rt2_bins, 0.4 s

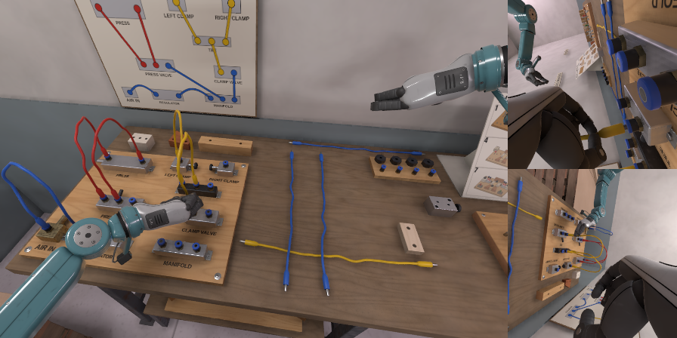R 522 -318 333, 75 16 -64, -20 98 1, 10, tips 18 29 106, 18 65 108, 6 44 74. L 520 98 106, 85 -33 -41, 25 94 -24, 0, tips 18 -38 106, 19 -52 108, 7 -45 62. Base. Head -7 46. Camera 133 -10 585, 69 -9 -72, -13 -99 0

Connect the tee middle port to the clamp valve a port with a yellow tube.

0 128 128 128 128 128 128 227 128 128 128 128 128 128 128 128 128 128 129 122 129 127 127 255 128 128 128 128 128 128 128 128 128 128 128 128 128 128
